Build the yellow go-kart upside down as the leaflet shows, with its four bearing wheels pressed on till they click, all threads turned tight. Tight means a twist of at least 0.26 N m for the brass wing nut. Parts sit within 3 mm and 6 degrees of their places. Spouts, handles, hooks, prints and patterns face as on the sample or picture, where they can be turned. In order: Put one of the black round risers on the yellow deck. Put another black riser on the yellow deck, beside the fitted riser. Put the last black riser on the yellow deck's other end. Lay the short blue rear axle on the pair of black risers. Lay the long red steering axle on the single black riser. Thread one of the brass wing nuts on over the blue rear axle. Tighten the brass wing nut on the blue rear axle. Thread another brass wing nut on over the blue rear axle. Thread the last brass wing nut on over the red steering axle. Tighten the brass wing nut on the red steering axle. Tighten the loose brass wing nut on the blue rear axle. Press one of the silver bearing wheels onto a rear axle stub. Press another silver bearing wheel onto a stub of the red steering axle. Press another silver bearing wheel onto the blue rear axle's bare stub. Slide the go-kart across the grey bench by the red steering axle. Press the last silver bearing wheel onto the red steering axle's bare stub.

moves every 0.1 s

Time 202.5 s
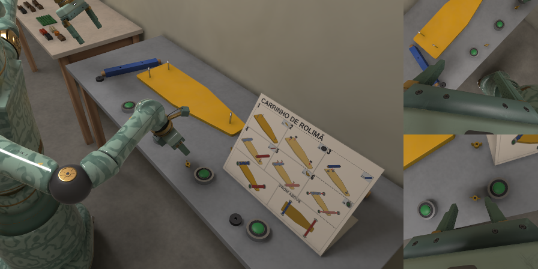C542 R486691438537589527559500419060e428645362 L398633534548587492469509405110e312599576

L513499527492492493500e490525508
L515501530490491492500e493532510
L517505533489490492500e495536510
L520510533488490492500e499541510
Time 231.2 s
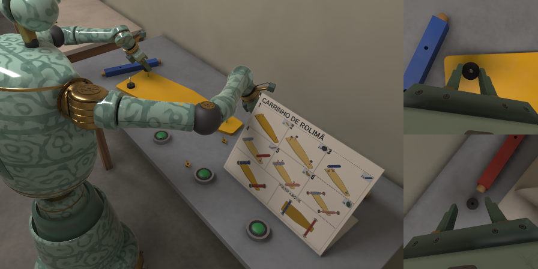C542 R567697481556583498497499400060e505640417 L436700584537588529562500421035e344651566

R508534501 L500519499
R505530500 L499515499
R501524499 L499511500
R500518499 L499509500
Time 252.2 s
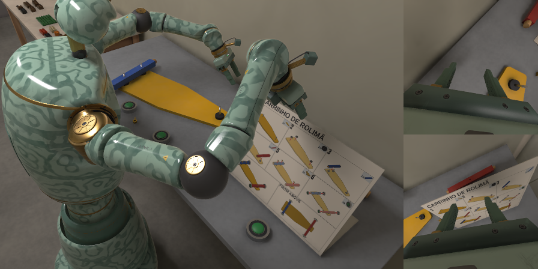C542 R566632410550583524544500410060e504616345 L544688539552582478461500408062e439631561

B520478426
B520478428
B519480432
B517482437
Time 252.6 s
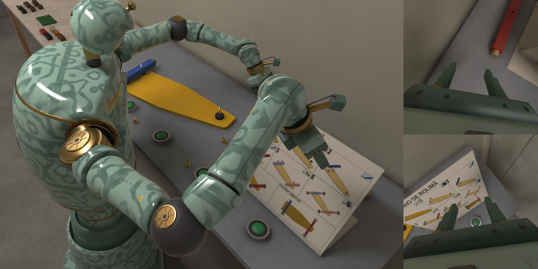C542 R569632368554583513524500403060e494616318 L574688499546582468442500418062e477631542

B515483442
B514485449
B513488456
B510490464
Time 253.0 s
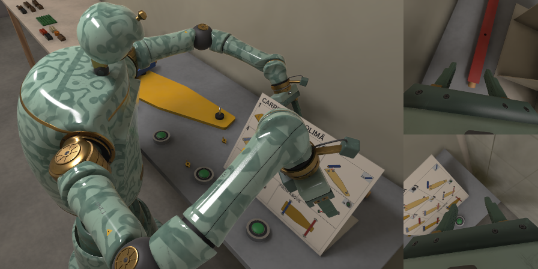C542 R565632340555583505509500400060e483616300 L590688468541582461431500428062e501631524

B508492473
B505495482
B503497490
hold
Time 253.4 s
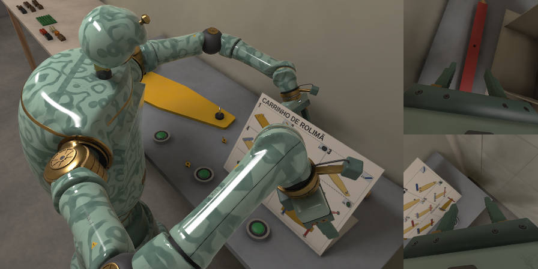C542 R563632331555583503504500400060e477616293 L594688458539582459428500431062e510631516

hold
hold
hold
hold
L502511496
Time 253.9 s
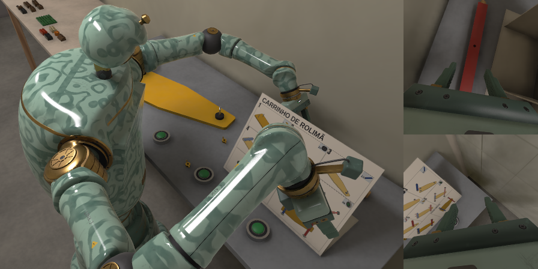C542 R563632331555583502504500400060e478616293 L594688458539582459428500431062e510631516

L505524491
L507533488
L507534488501501500500
L504530492
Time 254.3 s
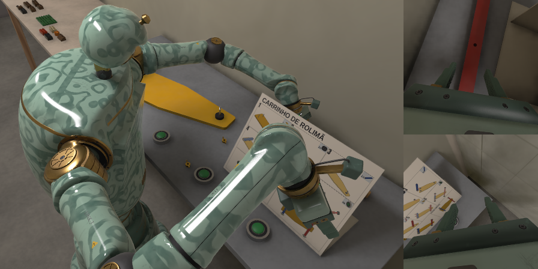C542 R563632331555583502504500400060e478616293 L596700454539583459427500432062e513638509

L501524496500500500500
L500519499
L500514500
L500508501
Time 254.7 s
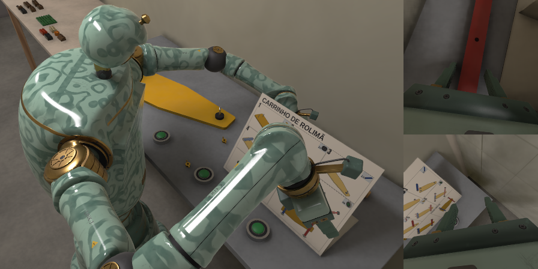C542 R563632331555583502504500400060e478616293 L597710453538583459427500432062e514644506

hold
hold
hold
L499499500500500500460
L499499500500500500460
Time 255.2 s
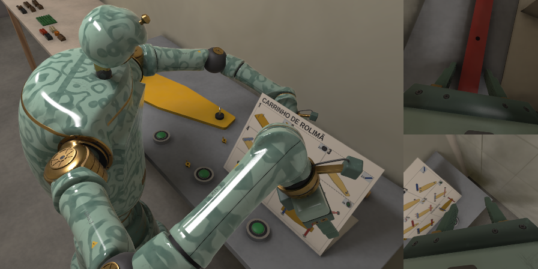C542 R563632331555583502504500400060e478616293 L597710453539583459427500432057e513644506

L499499500500500500460
L500499500500500500490
L500499500500500500490
L499499500500500500490
hold
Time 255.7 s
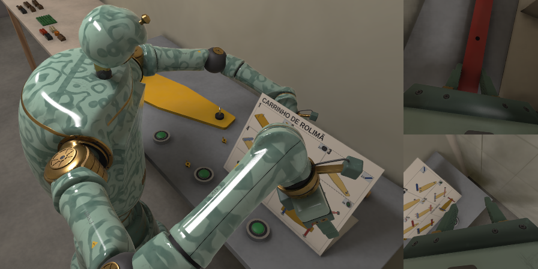C542 R563632331555583502504500400060e478616293 L597710453539583459427500432038e513644506

hold
hold
hold
L500487500
L500474500
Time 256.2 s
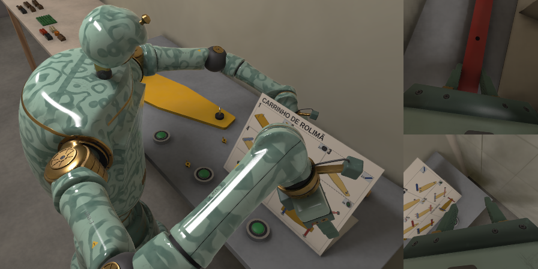C542 R563632331555583502504500400060e478616293 L597707453538583460427500432038e514643506

L500464500
L499459500
L499454500
L500450500
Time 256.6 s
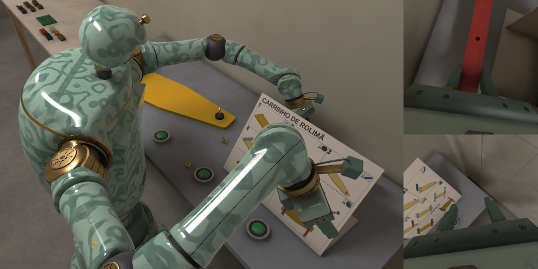C542 R563632331555583502504500400060e478616293 L597689453538583460427500432038e513634510

L500448499
L500448499
L499449500
L499449500
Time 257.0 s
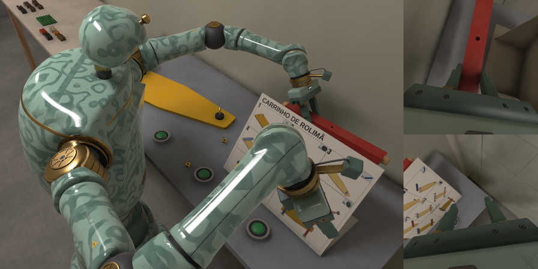C542 R563632331555583502504500400060e478616293 L597667453538583460427500432038e512623510

L499448500
L500448499
L499449499
L498450498500498499500
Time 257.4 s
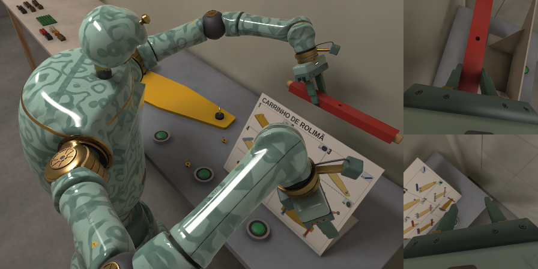C542 R563632331555583502504500400060e478616293 L596646453538583460427500431038e512612508

L492452493500492499500
L485457486499485499500e489470499
L474470478499477499500
L466483471500469500500
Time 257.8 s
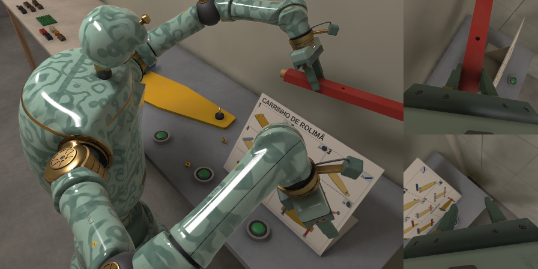C542 R563632331555583502504500400060e478616293 L588631445549583472450501414038e507599506

L461493467499466500500
L460497466499465500500
L460499468499465500500
L463499470499467500500
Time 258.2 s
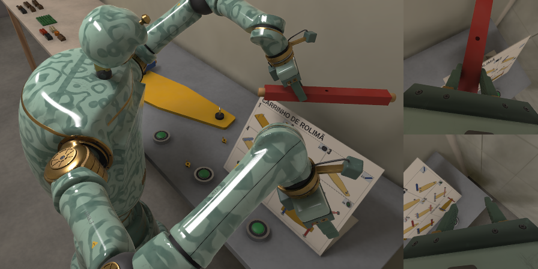C542 R563632331555583502504500400060e478616293 L572630431557583501501500400038e503586495

L470500476499475500500
L478499483500483500500
L489499492500491500500
hold
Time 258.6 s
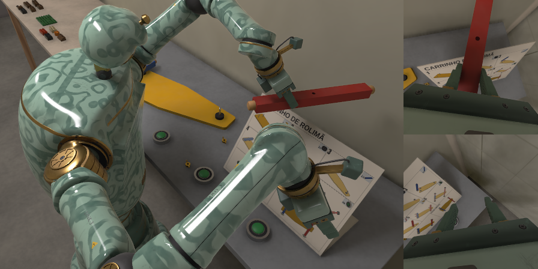C542 R563632331555583502504500400060e478616293 L564630425555583513523500403038e501581482

L499499500
hold
L499499500500500499500
hold
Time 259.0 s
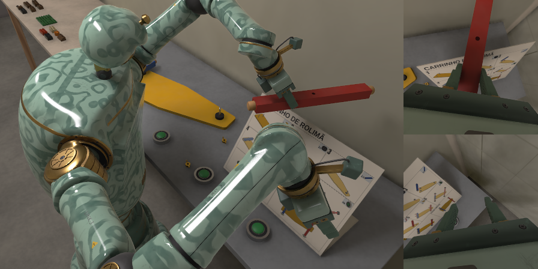C542 R563632331555583503504500400060e478616293 L564630425555583513523500403038e501581483

B499499503
B498497511
B496494523
B493491536
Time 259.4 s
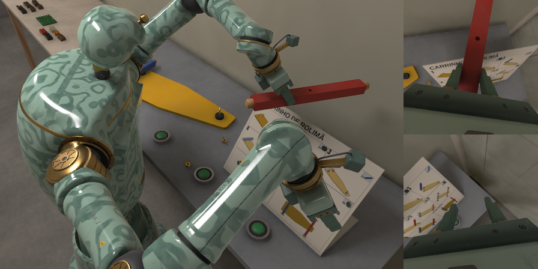C542 R565632336555583505509500400060e481616294 L563630430554583515527500404038e498581484

B491488547
B489486556
L499498500500500499500 B487484565
B486482571
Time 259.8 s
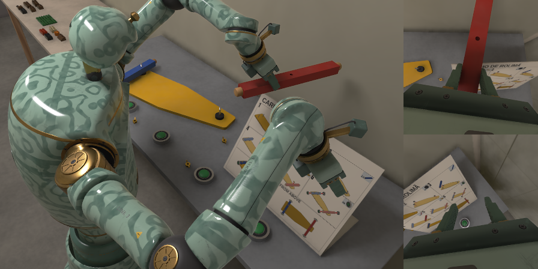C542 R573632358553583515527500404060e496616301 L553630450551583524544500410038e482581491

B486480575
B486480577
B486480577
B486480575
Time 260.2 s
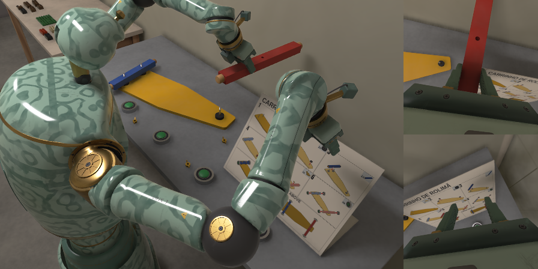C542 R576632383549583525545500411060e515616314 L539630469545583534561500421038e457581496

B487482571
B488484565
B489485557
B491488547
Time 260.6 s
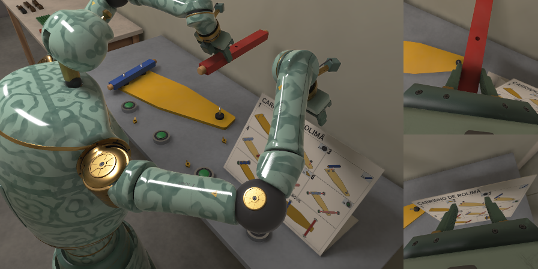C542 R574632411543583535563500423060e528616328 L519630487537583543577499436038e436581495

B493491536
B495494524
B497497512
hold
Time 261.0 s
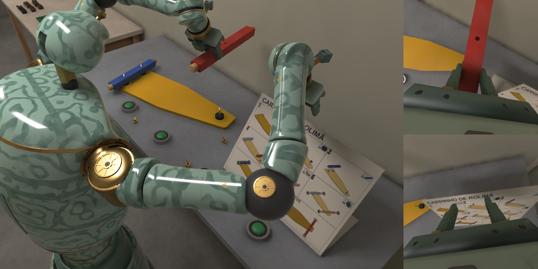C542 R573632418540583538568500427060e533616334 L513630491534583545580500441038e428581494

hold
hold
hold
L499513500
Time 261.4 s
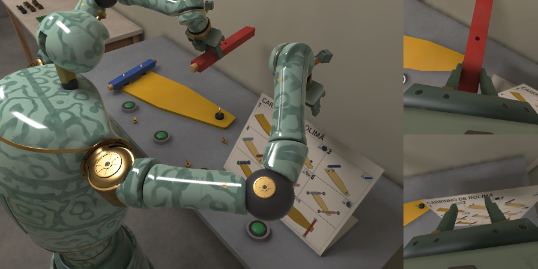C542 R573632418540583538568500427060e533616334 L513630490534582545580499440038e428581494

L498528500
L498542501
L498549501
L497553501
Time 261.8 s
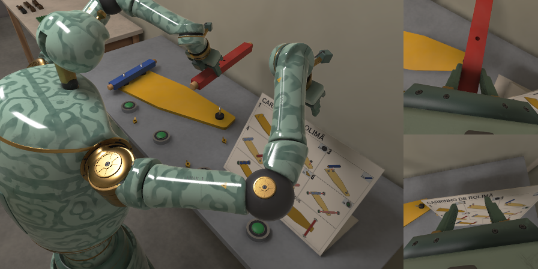C542 R573632418540583538568500427060e533616334 L513650491534582545580500441038e431588498

L497553501500499500500
L498553500
L498553500
L498551501
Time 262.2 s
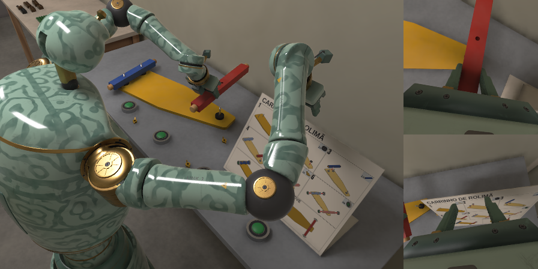C542 R573632418540583538568500427060e533616334 L512673492533582546581500441038e436599501

L497547501
L497537500
L498525500
L499512500
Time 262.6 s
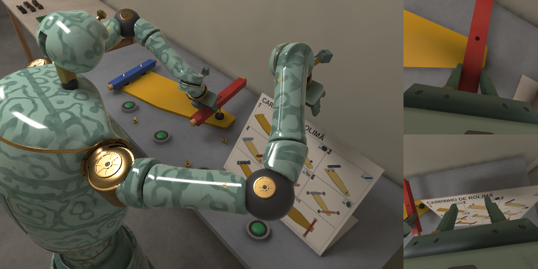C542 R573632418540583538568500427060e533616334 L512688492533583545581500441038e440609503

hold
hold
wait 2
L499499500
L499501500
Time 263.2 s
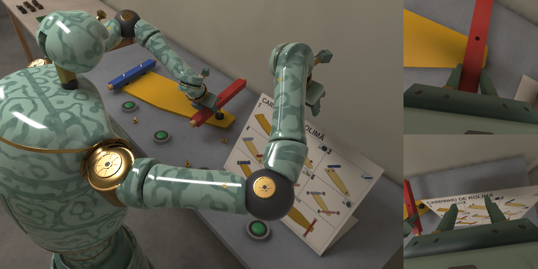C542 R573632418540583538568500427060e533616334 L512689492533583545581500441038e440610503

L500504499501499499500
L500504499
L499504500
L499504500
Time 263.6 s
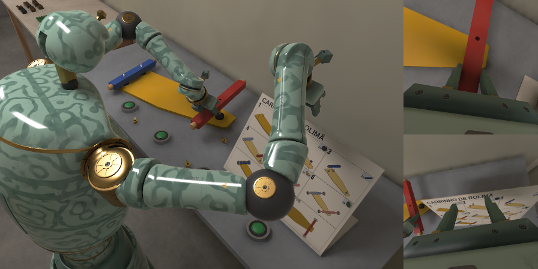C542 R573632418540583538568500427060e533616334 L512691492533582546581499442038e441611503

L499505500
L500505500
L500504500
hold
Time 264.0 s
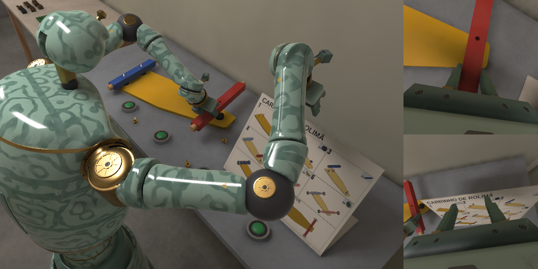C542 R573632418540583538568500427060e533616334 L512693492533582546581499442038e441613503

L499500499
hold
hold
L500508500
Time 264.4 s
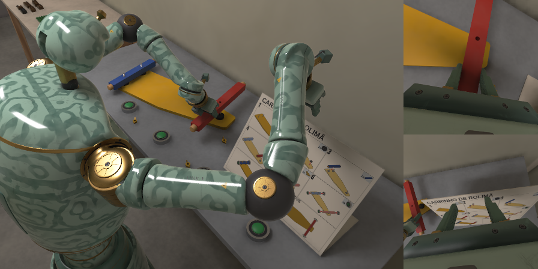C542 R573632418540583538568500427060e533616334 L512694492533582546581499442038e441613503

L500516500e505508497
L499517500
L499513500
L499510499
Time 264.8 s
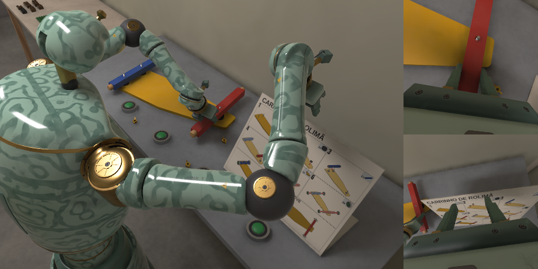C542 R573632418540583538568500427060e533616334 L512701492533582546581500442038e443617502

L500508499
hold
L499500500
hold
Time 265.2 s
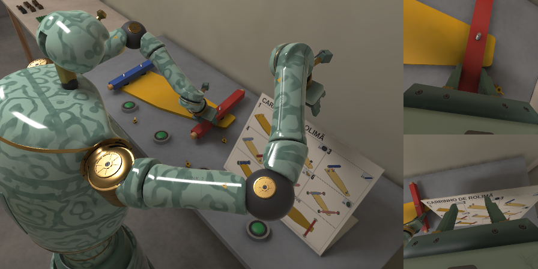C542 R573632418540583538568500427060e533616334 L512703492533582546581499442038e444619502

hold
L500499500500500500525
hold
hold
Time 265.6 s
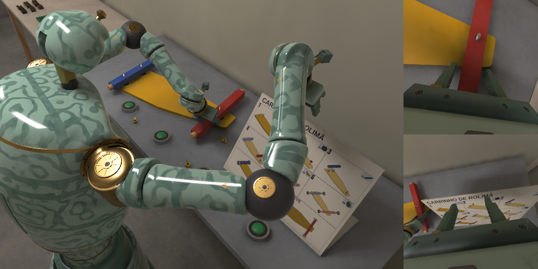C542 R573632418540583538568500427060e533616334 L512703492533582546581499442063e444619502

L499500499
hold
hold
hold
L498488498499499500500
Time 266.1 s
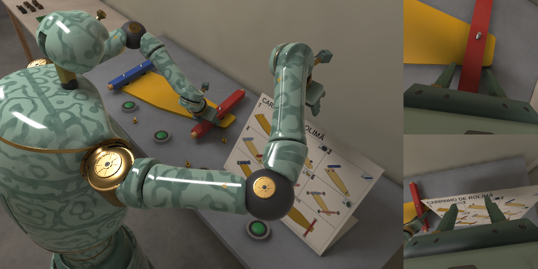C542 R573632418540583538568500427060e533616334 L512703492533582546581499442063e444619502

L496477493497496499500
L491478478490488498500
L484485462483479498500
L480490451479472499500
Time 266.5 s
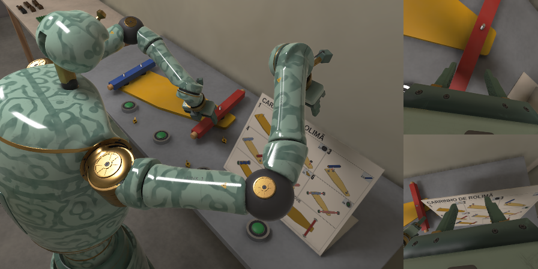C542 R573632418540583538568500427060e533616334 L507695480527589537592488463063e442615502

L478493446477468500500
L476494443478465501500
L476494443479465503500
L477494444481465505500e509514492
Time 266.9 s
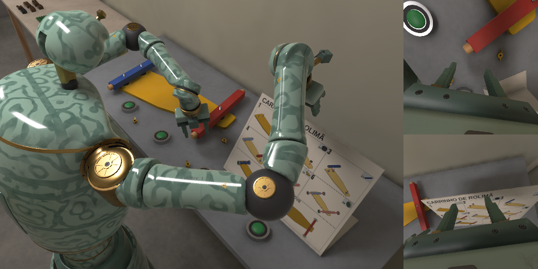C542 R573632418540583538568500427060e533616334 L497692456511598516598486516063e445620501

L478494448483467506500
L482495458487474506500
L488497471491482505500
L494498485495490503500
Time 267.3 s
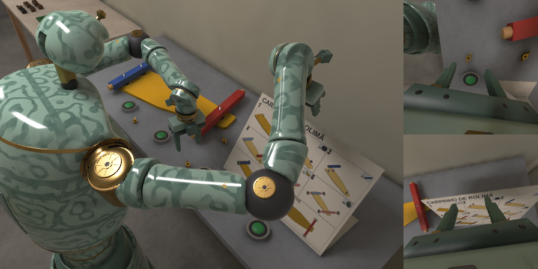C542 R573632418540583538568500427060e533616334 L491690441501600502587499550063e448625498

L497499494
hold
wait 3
L500500500
hold
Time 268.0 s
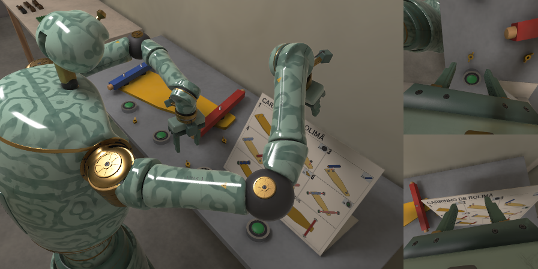C542 R573632418540583538568500427060e533616334 L491690440500600501586499551063e448626498

L500500500
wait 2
L499512500500501500484
L499525500
L499533500499502500500
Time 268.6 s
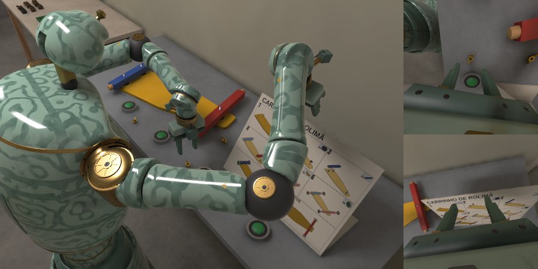C542 R573632418540583538568500427060e533616334 L491696440500600501587500550047e448630497

L499535500
L499531500500501499500
L499524500
L499518499
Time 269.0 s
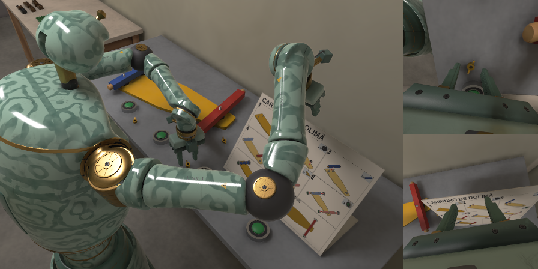C542 R573632418540583538568500427060e533616334 L491709441500600500587499548047e448638497

L500514499
L500507500
hold
L499500500
